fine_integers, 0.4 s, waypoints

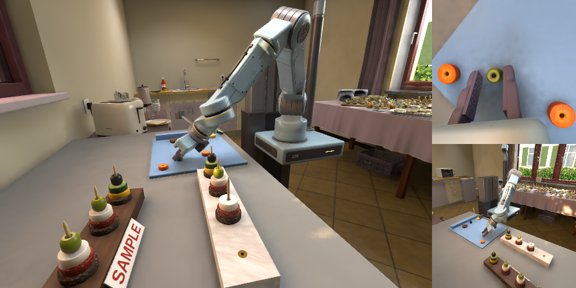R 276 -541 33, -41 -53 -74, -79 61 0, 30. Camera 903 -577 269, -92 22 -32, 24 97 -4
27620,-54089,3268,10812,-21916,4132,2975

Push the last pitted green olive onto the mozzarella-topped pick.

27831,-54254,3093,10828,-21915,4154,2975
